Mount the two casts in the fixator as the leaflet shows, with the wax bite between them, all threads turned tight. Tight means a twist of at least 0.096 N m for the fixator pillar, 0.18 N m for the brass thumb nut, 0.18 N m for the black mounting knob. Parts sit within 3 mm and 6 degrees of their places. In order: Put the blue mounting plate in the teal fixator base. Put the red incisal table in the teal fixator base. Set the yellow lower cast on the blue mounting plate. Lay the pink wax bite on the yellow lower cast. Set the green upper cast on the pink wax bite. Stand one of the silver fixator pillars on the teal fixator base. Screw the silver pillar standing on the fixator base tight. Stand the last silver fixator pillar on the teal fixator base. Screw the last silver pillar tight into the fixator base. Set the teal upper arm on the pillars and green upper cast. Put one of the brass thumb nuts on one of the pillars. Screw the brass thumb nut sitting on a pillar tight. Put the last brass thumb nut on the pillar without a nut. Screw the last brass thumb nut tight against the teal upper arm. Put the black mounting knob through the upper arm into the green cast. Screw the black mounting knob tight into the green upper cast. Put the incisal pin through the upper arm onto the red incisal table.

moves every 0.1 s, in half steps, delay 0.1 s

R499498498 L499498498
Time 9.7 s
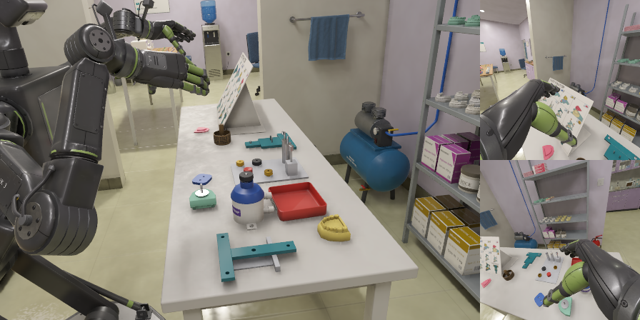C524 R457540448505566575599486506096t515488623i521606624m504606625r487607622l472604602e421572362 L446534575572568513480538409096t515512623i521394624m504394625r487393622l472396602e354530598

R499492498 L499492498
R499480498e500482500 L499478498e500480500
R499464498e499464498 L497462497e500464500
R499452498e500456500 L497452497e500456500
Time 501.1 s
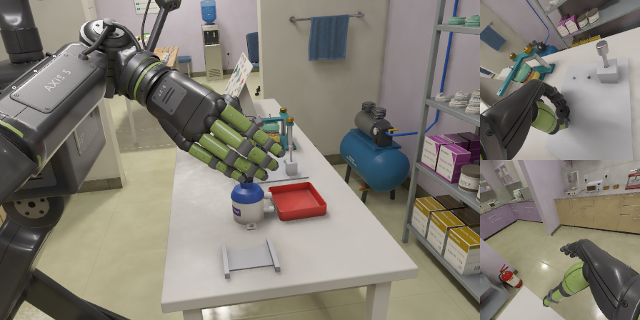C524 R497541361571564529538500408096t515488623i521606624m504606625r487607622l472604602e427538305 L500620513499600500432500426027t515477625i524437626m506435626r490460566l479461560e430562550

Lt502487497m500505498l501500497
Lr500500497l501499497
Li499505498r500500497
Li499506498l500500498
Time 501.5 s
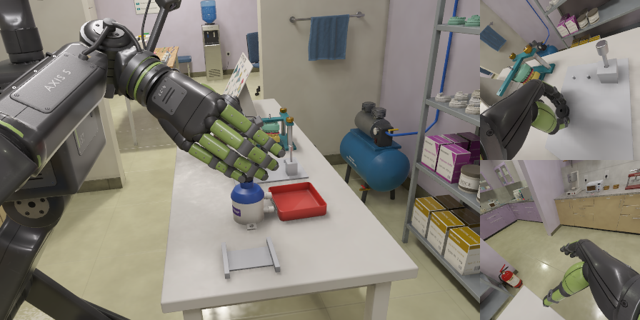C524 R497541361571564529538500408096t515488623i521606624m504606625r487607622l472604602e427538305 L500620513499600500432500426025t515475624i524436626m506435626r491460563l479461557e430562550

Lr499500497l500500498
Lm500506498l500500498
L498492501t501489498r500500497l500499498
L496482501t501488497r500499497l500499498
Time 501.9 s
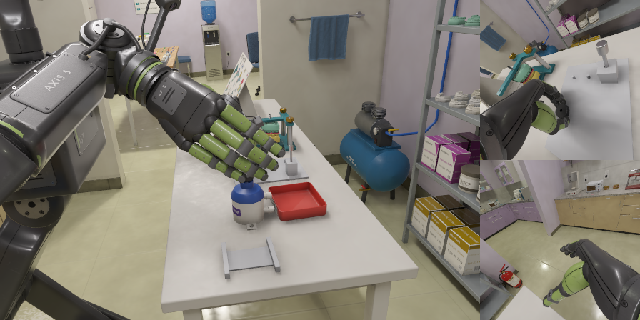C524 R497541361571564529538500408096t515488623i521606624m504606625r487607622l472604602e427538305 L500620513499600500432500426025t515475624i524436625m506435626r490460560l479460554e430562550

L497470503i499506498l500499498
L501460507499498498500l500499498
L504454525499494498500t501487497i499507498r500499499
L512448550500490500500e491466515
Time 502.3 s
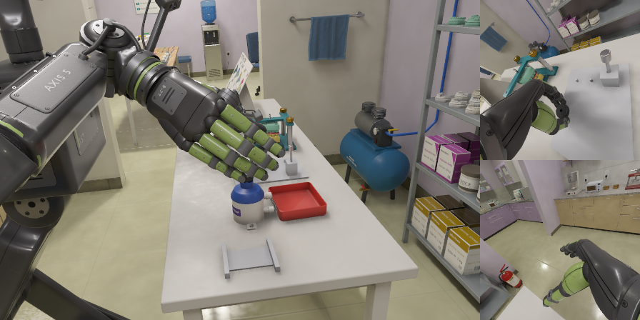C524 R497541361571564529538500408096t515488623i521606624m504606625r487607622l472604602e427538305 L500615513500600500433500426025t515475624i524436625m506435626r490459557l478459552e430560551

L518446567500488500500m500507497r500499499
L521442578500488500500r500499499
L521444581500488500500t501486497
L521442581500488500500
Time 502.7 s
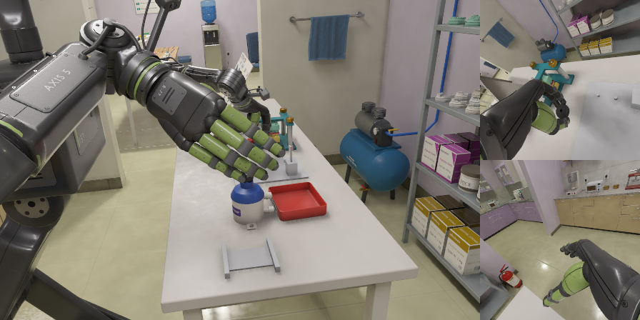C524 R497541361571564529538500408096t515488623i521606624m504606625r487607622l472604602e427538305 L504603527500600500439500420024t515475624i524436625m507435625r490458556l478459551e427553554

L521442583500486500500
L521442583500486500500
L523446579500488500500
L522450582502486499500
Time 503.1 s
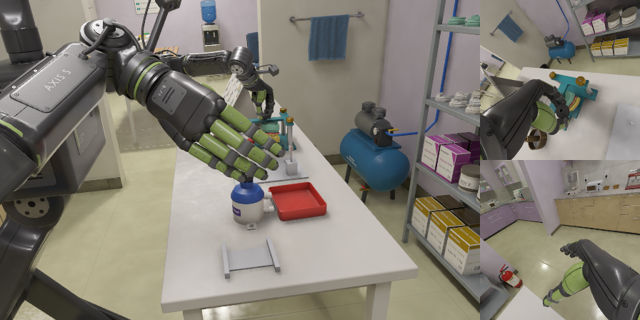C524 R497541362571564529538500408096t515488623i521606624m504606625r487607622l472604602e427538305 L509591545499600500448499415024t515475624i524437625m507435625r490457556l478459551e426548555

L517476563502490499500e507482497
L507516531
L501530507502498499500
L498518501
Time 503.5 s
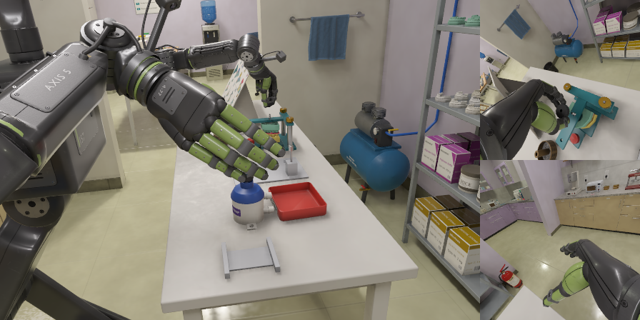C524 R497541362571564529538500408096t515488623i521606624m504606625r487607622l472604602e427538305 L513587559499600500454500411024t515475624i524437625m507435625r490457556l478458551e427545555

hold
hold
hold
L501500494500500503500
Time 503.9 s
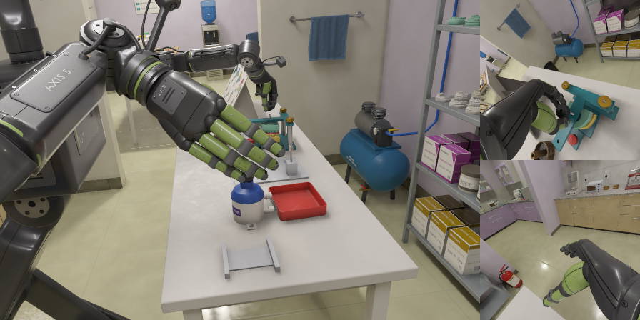C524 R497541362571564529538500408096t515488623i521606624m504606625r487607622l472604602e427538305 L513589559500600500454500411024t515475624i524437625m507435625r490457556l478458551e427546555

L504502489
L504500492t502485496
L500498497501500502500
hold
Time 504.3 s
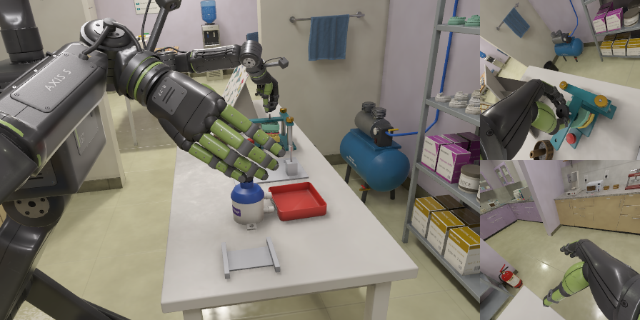C524 R497541362571564529538500408096t515488623i521606624m504606625r487607622l472604602e427538305 L514590558498600500454499411024t516475624i524436625m507435625r490457556l478458551e429546554

hold
L497498500
L497500500
L497502500
L497504500
L498506501500502497500
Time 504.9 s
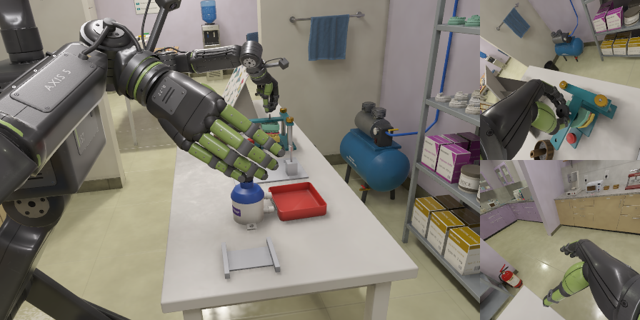C524 R497541362571564529538500408096t515488623i521606624m504606625r487607622l472604602e427538305 L514590557497600501454499411024t516475624i524436625m507435625r490457556l478458551e429547554

L498508501
L497508500500500500500
L499508498
L499508498
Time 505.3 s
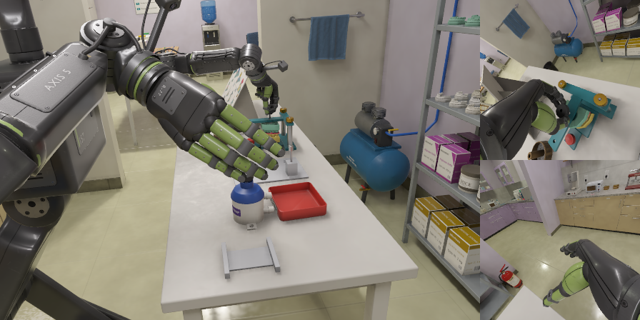C524 R497541362571564529538500408096t515488623i521606624m504606625r487607622l472604602e427538305 L514592558498600501454500411024t516475624i524436625m507435625r490457556l478458551e428547554

L497506500
L497506500
L497508500
L497508500
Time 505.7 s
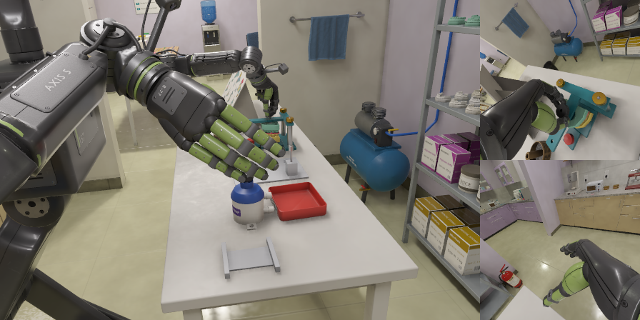C524 R497541362571564529538500408096t515488623i521606624m504606625r487607622l472604602e427538305 L514594558498600501454500411024t516475624i524436625m507435625r490457556l478458551e428548554

L500504500
L498502501
hold
hold
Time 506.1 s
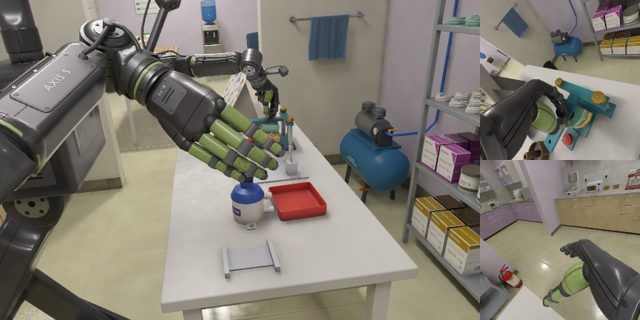C524 R496541362571564529538500408096t515488623i521606624m504606625r487607622l472604602e427538305 L514596558498600501454500411024t516475624i524436625m507435625r490457556l478458551e428549554

hold
Lt500495499i500502499m499502499r500500501l500500501
Lt500504500i502496500m498496500r500501502l500501502
Lt501504500m498496500r500501502
Lt503503500i499496500m497498500r500501502l501501502
Lt506501500i496497500m495501500r500500502
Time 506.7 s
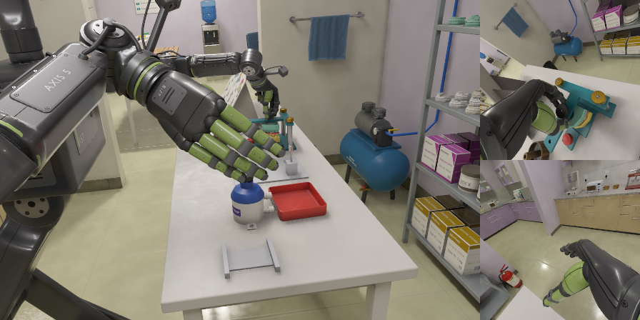C524 R497541362571564529538500408096t515488623i521606624m504606625r487607622l472604602e427538305 L514596558498600501454500411030t516478624i526433625m505432625r490458558l478459553e428549554

Lt507499500i494497500m494503500r500500502l501500502
Lt505498500i495499500m496503500
Lt501494500i497503500m500505500r500500501l500500501
L499498498t498489499i499507499m503507499r500500501
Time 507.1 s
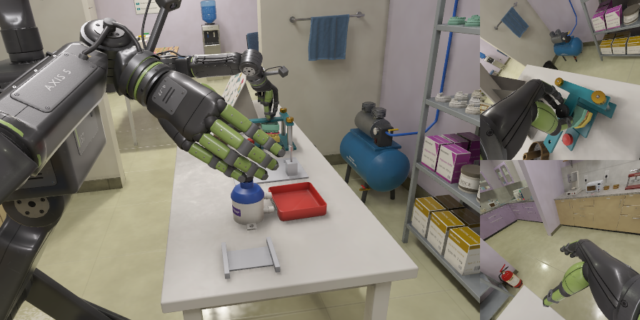C524 R497541362571564529538500408096t515488623i521606624m504606625r487607622l472604602e427538305 L514596558498600501454500411031t523478624i520430625m499434625r490459560l479460555e428549554

Lt497486498i499510499m504508498
Lt495490498i500509499l500500501
Lt494490498m502504499
L497498500t494490497i502508498m503504498r500500501
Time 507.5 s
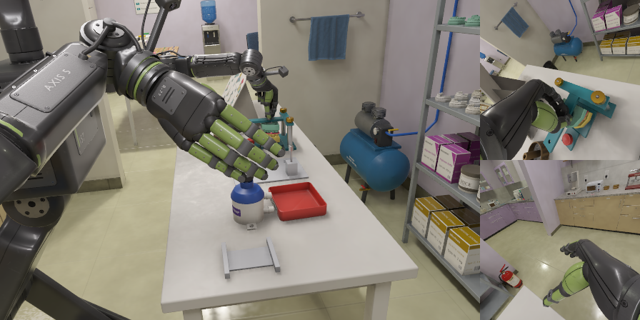C524 R497541362571564529538500408096t515488623i521606624m504606625r487607622l472604602e427538305 L514596558498600501454500411023t522474625i518434626m501438625r490459561l478460555e428549554

Lt494489497i503508498m504503498
Lt494489497i504509498m505503498
Lt494488497i504509498m505504498
Lt495487497i503509498m504504498
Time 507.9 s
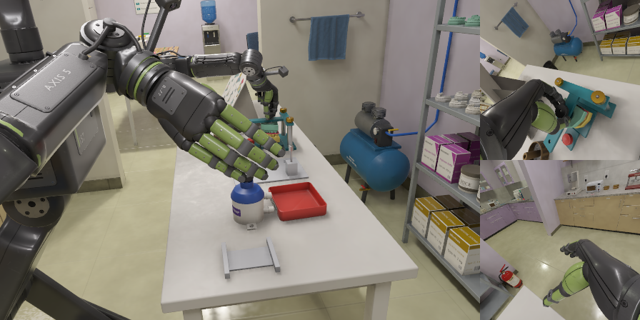C524 R497541362571564529538500408096t515488623i521606624m504606625r487607622l472604602e427538305 L514596557498600501454500411025t516475624i522436626m506436625r490459562l478460556e428549554

Lt496487497i502509498m503505498
Lt497487497i500509498
Lt499500500i502501500m502499500
Lt499503500i504497500m501496500
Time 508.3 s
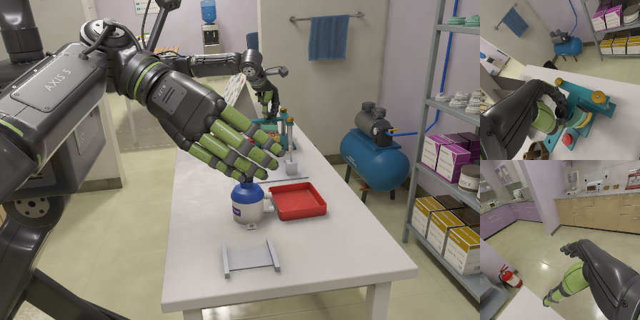C524 R497541362571564529538500408096t515488623i521606624m504606625r487607622l472604602e427538305 L514596558498600501454500411023t509475624i528440625m512434625r490459562l478460556e428549554

Lt500504500i504496500m500495500
Lt503503500i500495500m496497500
Lt509502500i494494500m492501500
Lt513500500i490493500m489504500
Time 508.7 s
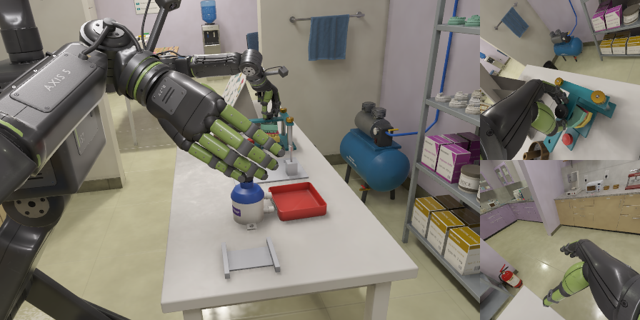C524 R497541362571564529538500408096t515488623i521606624m504606625r487607622l472604602e427538305 L514596557498600501454500411031t509479624i532437625m511429625r490459562l478460556e428549554

Lt512498500i490495500m490505500
Lt506495500i493500500m495506499
Lt501490499i496505500m500507499
Lt498487498i499509499m503509498
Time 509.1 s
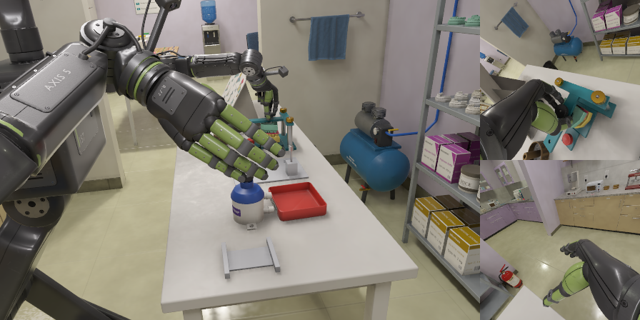C524 R497541362571564529538500408096t515488623i521606624m504606625r487607622l472604602e427538305 L514596558498600501454500411030t523477624i520430625m499434625r490459562l478460556e428549554

Lt495490498i500509498
Lt495491498m503506498
Lt494491498i501507498m503505498
Lt494490498i503507499m504504498
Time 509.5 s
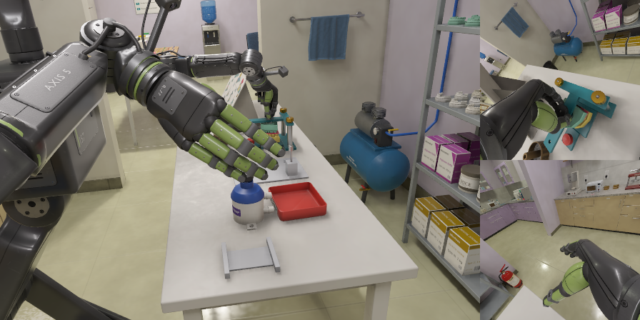C524 R497541362571564529538500408096t515488623i521606624m504606625r487607622l472604602e427538305 L514596558498600501454500411023t521474624i518435625m501437625r490459562l478460556e428549554

Lt493490498i504508499m505504498
Lt493489497i504508498m505504497
Lt493488497i503509498m505505498
Li502509498m504505498
